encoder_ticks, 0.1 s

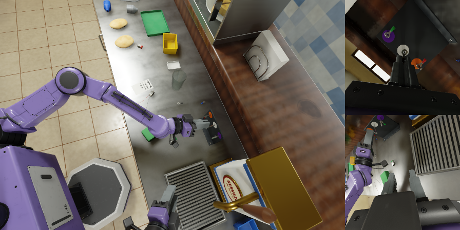R joints 154 80 55 136 74 71 -117, 460 -203 177, 65 34 -68, -17 -80 -57, 30. L joints 105 14 69 78 11 43 -60, 728 -57 119, 90 -37 -23, 18 81 -56, 5. Torso joints 661. Base. Camera 427 -116 773, 28 23 -93, 85 -52 12
3796,2956,2670,3595,2887,2854,720,30,3239,2204,2831,2940,2172,2533,1361,5,661,0,0,2048

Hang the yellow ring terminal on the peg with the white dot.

3796,2956,2670,3594,2887,2853,719,30,3237,2204,2833,2934,2175,2527,1363,0,661,0,0,2048
